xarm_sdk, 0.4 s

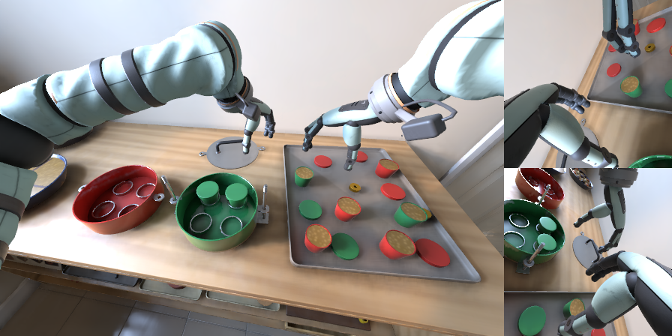R 485 -116 202, 0 0 -100, 67 75 0, 72, tips 13 -3 105, 18 81 106, 4 81 106. L 553 17 184, -1 1 -100, -81 59 1, 72, tips 13 3 105, 18 -81 105, 3 -81 105. Base. Head 4 29. Camera 217 6 416, 72 6 -69, 7 -100 -2
right.set_servo_cartesian([485.3, -116.2, 202.2, 180.0, 0.0, 138.3])
right.set_gripper_position(756)
right.move_thumb(12.7, -2.9, 104.5)
right.move_index(17.8, 81.4, 105.6)
right.move_middle(3.5, 81.4, 105.5)
left.set_servo_cartesian([552.6, 17.2, 184.2, 179.4, 0.1, -126.3])
left.set_gripper_position(757)
left.move_thumb(12.6, 3.1, 104.5)
left.move_index(18.0, -81.4, 105.3)
left.move_middle(3.3, -81.2, 105.4)
base.move(0.0, 0.0, 0.0)
head.move(3.9, 28.9)

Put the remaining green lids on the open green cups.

right.set_servo_cartesian([485.4, -117.2, 202.1, 180.0, -0.1, 138.3])
right.move_thumb(12.8, -2.9, 104.6)
right.move_index(17.7, 81.4, 105.6)
right.move_middle(3.5, 81.6, 105.5)
left.set_servo_cartesian([560.9, -9.4, 201.4, 180.0, 0.0, -124.3])
left.set_gripper_position(759)
left.move_thumb(12.7, 3.0, 104.6)
left.move_middle(3.4, -81.4, 105.3)
base.move(-0.1, 0.1, 0.0)
head.move(3.9, 29.0)
